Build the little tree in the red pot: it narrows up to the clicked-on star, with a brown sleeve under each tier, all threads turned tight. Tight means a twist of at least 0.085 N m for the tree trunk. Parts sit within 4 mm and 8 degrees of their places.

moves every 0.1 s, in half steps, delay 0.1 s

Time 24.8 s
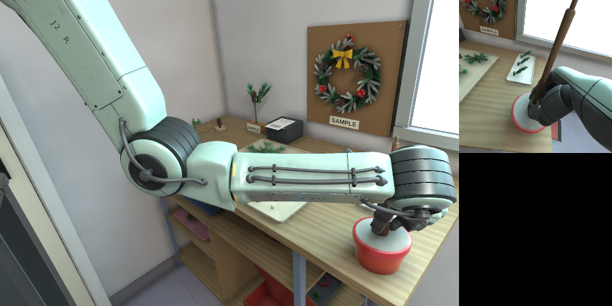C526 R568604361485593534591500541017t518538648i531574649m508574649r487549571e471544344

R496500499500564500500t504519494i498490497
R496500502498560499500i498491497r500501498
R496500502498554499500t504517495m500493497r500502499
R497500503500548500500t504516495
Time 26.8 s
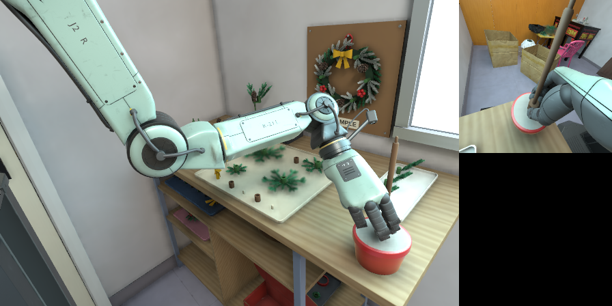C526 R567604362538592496488501401017t519537648i530574650m508574649r486552568e463546362

R503498505499564504500t503518495
R503498503499550504500
R502498501500530503500
R500498500502512501500t502511497i499494498m500496498
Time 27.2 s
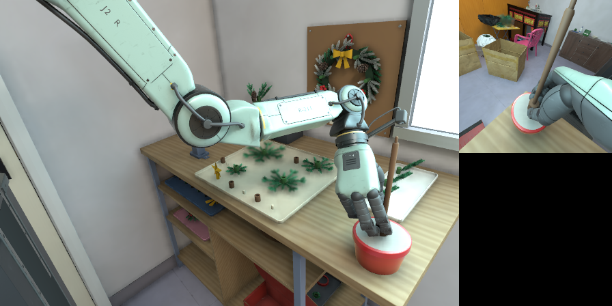C526 R568604362532593480447500415017t519537648i530574650m508574649r486552568e482538370

R500498500502498501500t501502500i500499500m500499500
R500498497500482503500t500499500i500501500m500501500
R498500496499460502500
R498500496500442500500t500500499i500501500m500501500
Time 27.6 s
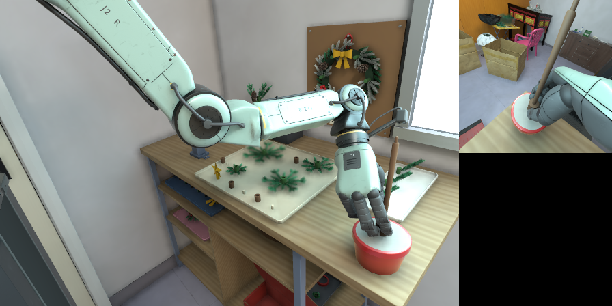C526 R568604362532593483453500412020t519535649i531575650m508575649r486552568e483538370

R498500493501426498500t500499500i500501500m500501500
R499500492501420498500t500496500i500504500m500505500
R499500494500422497500t500494500i500506500m500507500r500498505
R499502494500426497500r500499506
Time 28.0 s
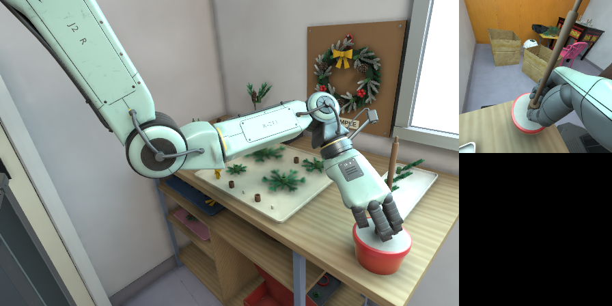C526 R568604362536593503507501400026t519533648i531578650m508578649r486552568e463547362

R502502494498432499500t501498500m500503501r500499506
R502500494500442497500r500499506
R501500496501448498500r500498505
R501502498501450498500r500498504
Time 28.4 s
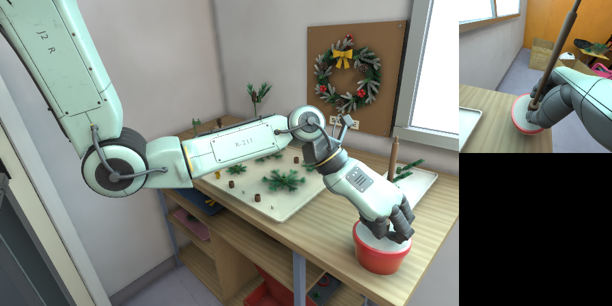C526 R568604361531593519553500415033t520530648i531582650m508583650r487550576e448550355

R503502497501452498500
R503502497500454500500r500500501
R504500498500456500500r500500501
R503500497500456500500
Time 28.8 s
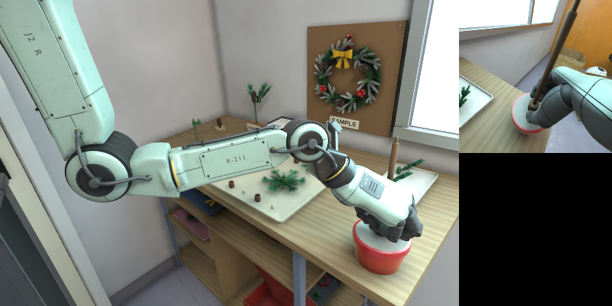C526 R568604361522593529580500440033t520530648i531582650m508583650r487548579e443550353

R503502497502456501500
R504502498503456500500
R504500498501454498500
R503500497500454500500
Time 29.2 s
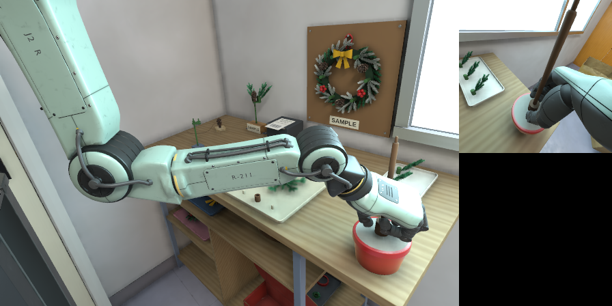C526 R568604361511593536595501470033t520530648i531582650m508583650r487548580e445550352

R504498498500456500500
R504500501500452500500
R506500499500446500500
R506500499500442500500
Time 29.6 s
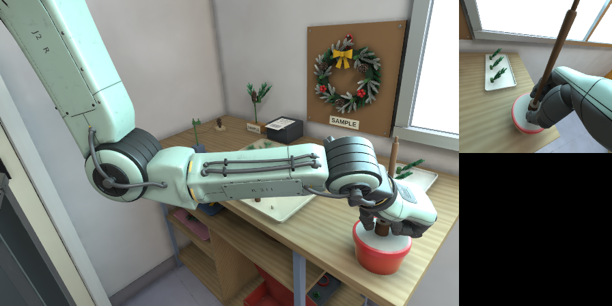C526 R568604361498593537600500506033t520530648i531582650m508583650r487548580e454549350

R506500499500438500500
R506500502500430500500
R506500502500424500500
R506498502500428500500
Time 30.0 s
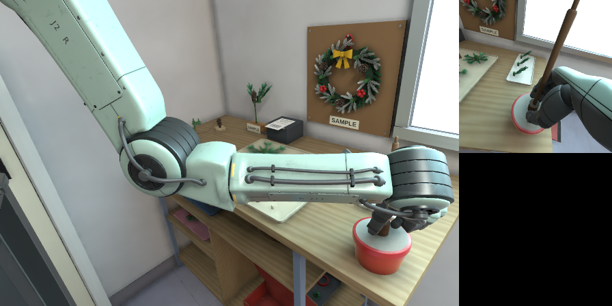C526 R569604361481593532585499553033t520530648i531582650m508583650r487548580e471544344

R505498504499436502500
R502500504499440502500
R502500504499444502500t500503500i500496500m500497500
R502498504500452500500t500506500i500495500m500495500
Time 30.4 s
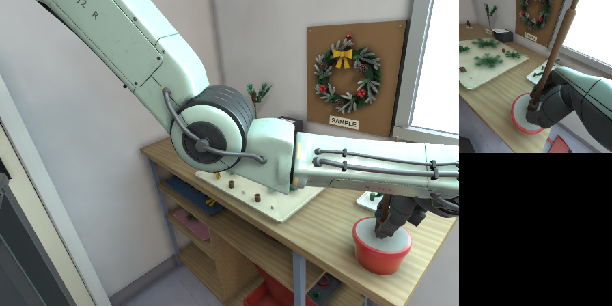C526 R569604361468593519550500587033t520530648i531582650m508582650r487548580e492534340

R502498504500456500500t500504500i500495500m500495500
R500500503499466502500t500503500i500494500m500495500
R500498503500478500500t500503500m500495500
R499500502500488500500
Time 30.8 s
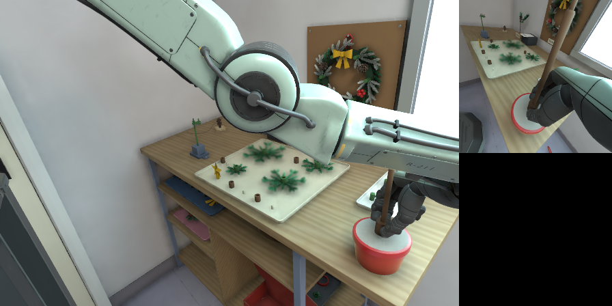C526 R569604362463593509523500597022t520534648i531575650m508576650r487548580e508521340

Rt500507498i499496498m500497498r500500499
Rt501518494i498491496m500493496r500500497
R500500500t502526491i498487496m499489495r500500496
Ri498488496
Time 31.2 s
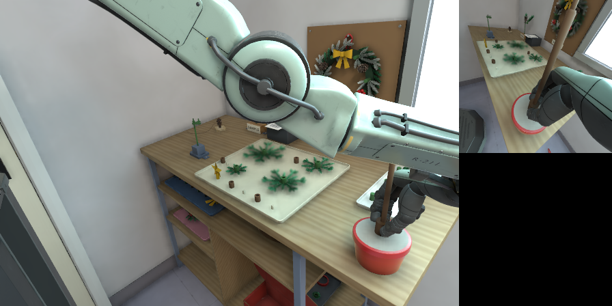C526 R569604362463593507519500598018t520537648i530573649m508574649r487548578e511518340

R502498501500504500500t502526491i498487496m499488495r500500497
R500498500500510500500t502525492m500489496r500500497
R501498498500522500500t502524492m500490496r500500497
R501500498498534499500t502522493i499489496m500491496r500501497
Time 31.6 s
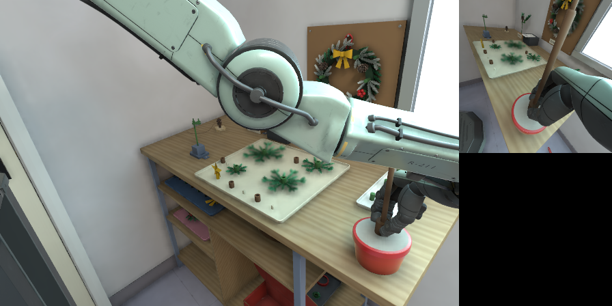C526 R569604362464593509525500597017t519537648i530573650m508573649r487548574e509520340

R500500497498544499500t502519494i499490497m500492497r500501497
R498498496500550500500t502517495i499491497m500493497r500501497
R498498496500554500500t502516495i498492497m500494497r500501497
R497500497500560500500t502514496i498492498
